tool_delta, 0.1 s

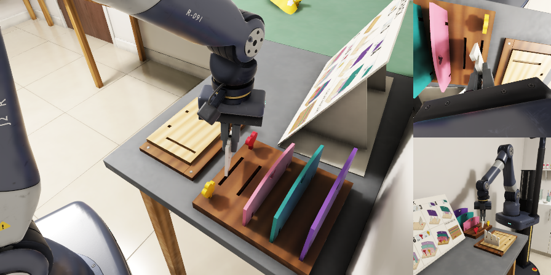R 21 418 408, -4 100 -2, -98 -3 20, 6. Camera 516, -4 70 72, 100 6 0

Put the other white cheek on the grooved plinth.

R491518498498500483494
